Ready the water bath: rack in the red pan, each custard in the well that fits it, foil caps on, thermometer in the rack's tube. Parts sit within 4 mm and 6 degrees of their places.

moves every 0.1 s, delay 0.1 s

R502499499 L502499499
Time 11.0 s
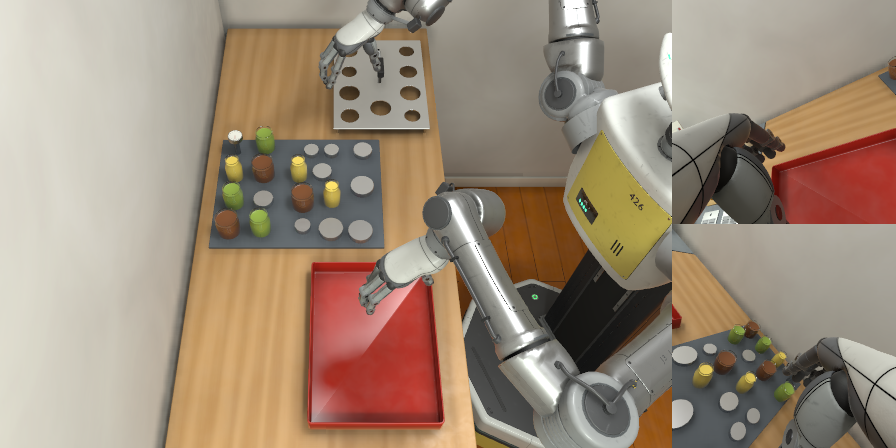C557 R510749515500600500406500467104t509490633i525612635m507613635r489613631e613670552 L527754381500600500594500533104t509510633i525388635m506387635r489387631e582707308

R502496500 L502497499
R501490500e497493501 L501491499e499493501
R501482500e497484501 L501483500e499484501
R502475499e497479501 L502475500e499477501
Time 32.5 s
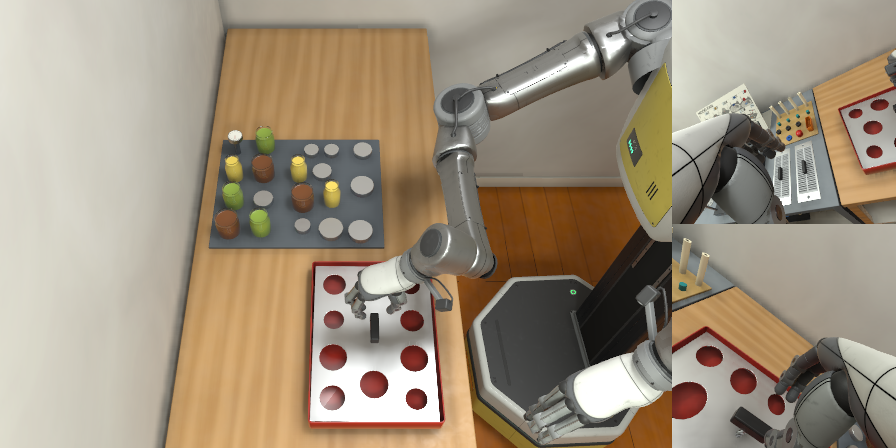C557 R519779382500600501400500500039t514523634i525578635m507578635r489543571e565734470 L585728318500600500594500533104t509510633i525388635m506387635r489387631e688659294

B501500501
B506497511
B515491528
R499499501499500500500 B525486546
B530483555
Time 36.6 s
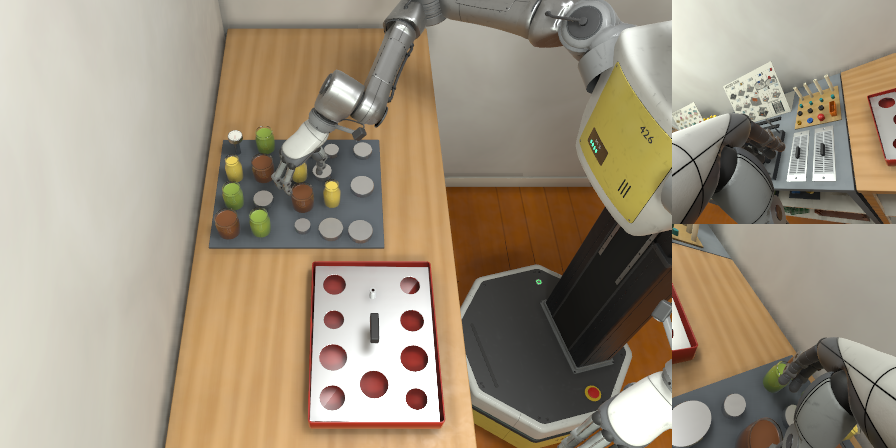C557 R481784467500600500414501449071t512508634i525594636m507595635r489543571e554726554 L594728310500600500586500551104t509510633i525388635m506387635r489387631e699659306

R499524506
R500511501500500501500
R501504500
hold
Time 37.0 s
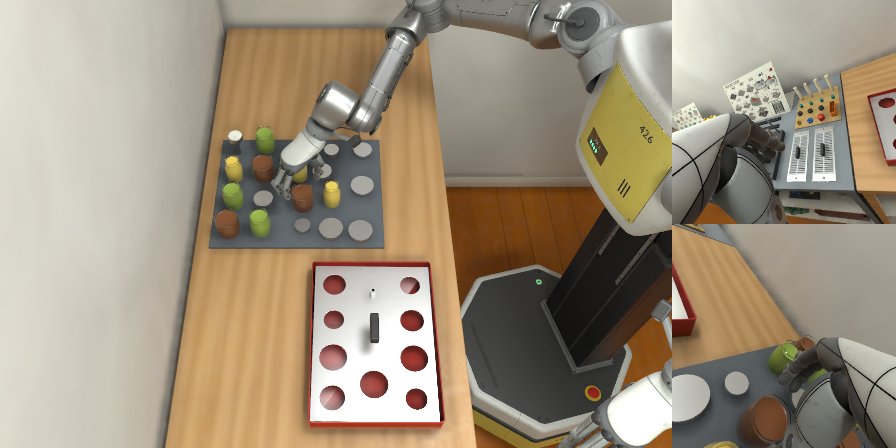C557 R479797473501600500415500448071t512508634i525594636m507595635r489543571e556731554 L593728310500600500586500551104t509510633i525388635m506387635r489387631e699659306

hold
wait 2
R501499500
R501498499
hold
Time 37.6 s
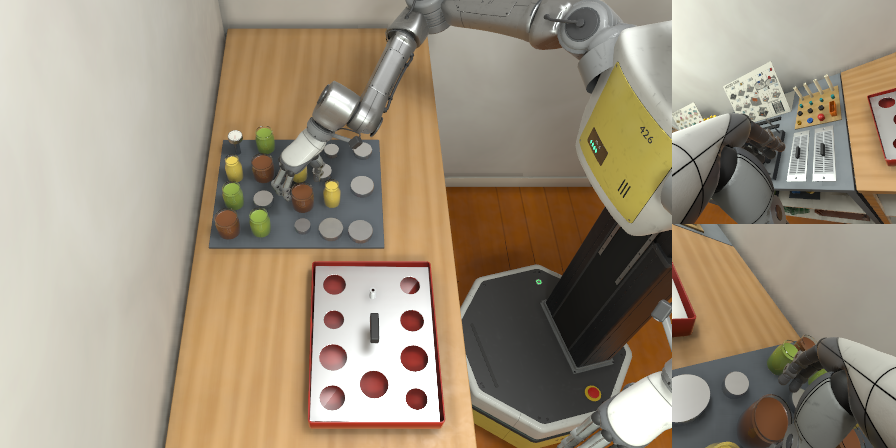C557 R479797473500600500415500448071t512508634i525594636m507595635r489543571e556731554 L594728310500600500586500551104t509510633i525388635m506387635r489387631e699659306

hold
hold
R500507501t500503500i500497500m500497500
R500513502t501504500i500496500m500495500
R500515502t501504500i500495500m500495500
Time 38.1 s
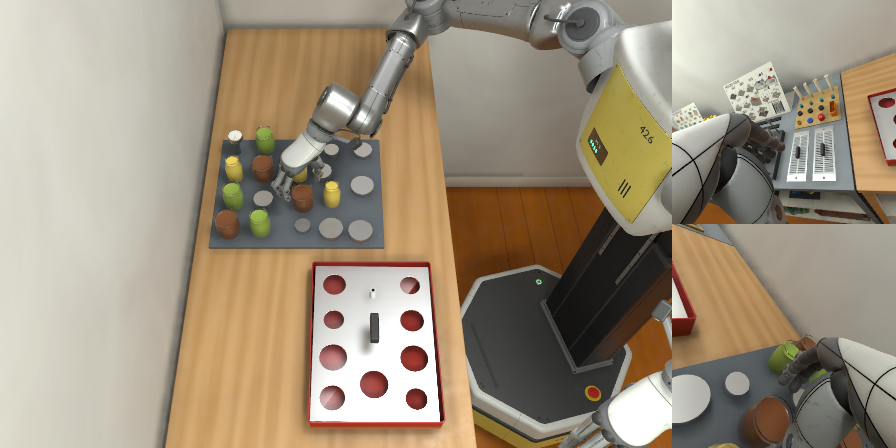C557 R479799472500600500415500448068t512509634i525593636m507593635r489543571e556732554 L594728310500600500586500551104t509510633i525388635m506387635r489387631e699659306

R500512501t501504500i500495500m500495500
Rt501504500i500495500m500495500
R502502501t501504500i500495500m500495500
R501499501t501504500i500495500m500495500
